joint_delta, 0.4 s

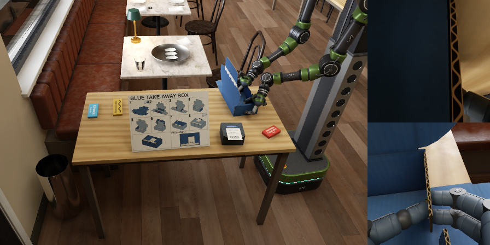R joints -12 -3 66 87 -23 10, 576 -109 41, 85 -11 -51, -9 -99 6, 0, tips 0 -6 127, 12 8 131, -12 8 130. L joints -26 4 66 -56 -69 -28, 556 121 24, 63 -3 -77, 1 100 -3, 4, tips 0 12 128, 12 -9 128, -12 -9 129. Torso joints 779. Base. Camera 1266 1471 1173, -18 -74 -65, -98 21 3

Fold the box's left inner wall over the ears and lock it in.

R499506465581503418501t500510494i500490494m500490496 L502520446488519529496t500490495i500504498m500507497 T499 B500500500
